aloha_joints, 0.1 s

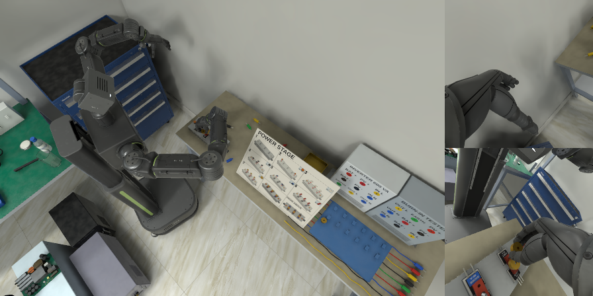R joints 97 44 -106 103 130 -67 -79, 419 -104 99, 0 0 -100, -58 81 0, 17, tips 13 25 105, 18 54 105, 4 55 105, -11 49 102, -23 51 92. L joints 147 78 -117 119 90 -81 40, 448 331 312, 0 0 -100, -100 0 0, 81, tips 13 10 103, 18 -89 104, 3 -90 105, -11 -90 102, -24 -88 86. Torso joints 675. Base. Camera 183 -783 1211, 21 42 -88, 83 -55 -7
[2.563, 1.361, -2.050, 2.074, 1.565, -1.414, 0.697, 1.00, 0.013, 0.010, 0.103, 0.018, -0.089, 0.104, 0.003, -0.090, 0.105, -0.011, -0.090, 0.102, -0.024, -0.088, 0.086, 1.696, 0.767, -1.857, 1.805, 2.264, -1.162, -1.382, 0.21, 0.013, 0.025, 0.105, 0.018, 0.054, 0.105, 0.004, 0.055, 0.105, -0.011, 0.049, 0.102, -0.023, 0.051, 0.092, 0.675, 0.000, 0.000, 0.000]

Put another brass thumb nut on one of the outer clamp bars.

[2.564, 1.361, -2.049, 2.072, 1.568, -1.415, 0.695, 1.00, 0.013, 0.010, 0.103, 0.018, -0.089, 0.104, 0.003, -0.090, 0.105, -0.011, -0.090, 0.102, -0.024, -0.088, 0.086, 1.674, 0.553, -1.832, 1.637, 2.309, -1.342, -1.619, 0.02, 0.013, 0.043, 0.099, 0.017, 0.045, 0.102, 0.004, 0.045, 0.101, -0.011, 0.050, 0.102, -0.023, 0.051, 0.092, 0.674, 0.000, 0.000, 0.000]
